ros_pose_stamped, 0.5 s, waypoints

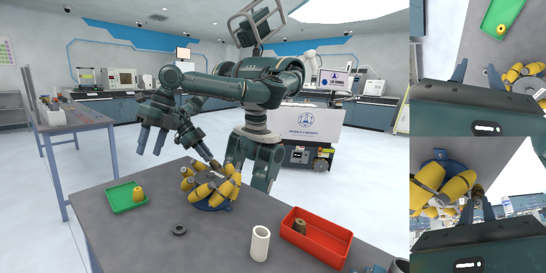R 432 189 117, -39 59 -71, -84 -54 2, 20. L 681 256 216, 35 2 -94, -90 -29 -34, 45. Base. Camera 826 762 424, -52 -80 -31, -84 54 3
right_pose: {position: {x: 0.4323, y: 0.1895, z: 0.1171}, orientation: {x: -0.809, y: 0.446, z: 0.340, w: 0.177}}
right_gripper: {position: 0.0203}
left_pose: {position: {x: 0.6805, y: 0.2562, z: 0.2164}, orientation: {x: -0.792, y: 0.584, z: -0.136, w: 0.112}}
left_gripper: {position: 0.0453}
base: {forward: 0.0000, left: 0.0000, turn_left: 0.000}

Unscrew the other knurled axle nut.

right_pose: {position: {x: 0.4330, y: 0.1899, z: 0.1180}, orientation: {x: -0.921, y: -0.046, z: 0.195, w: 0.335}}
right_gripper: {position: 0.0094}
left_pose: {position: {x: 0.6806, y: 0.2564, z: 0.2160}, orientation: {x: -0.792, y: 0.584, z: -0.136, w: 0.112}}
base: {forward: -0.0002, left: 0.0002, turn_left: 0.000}
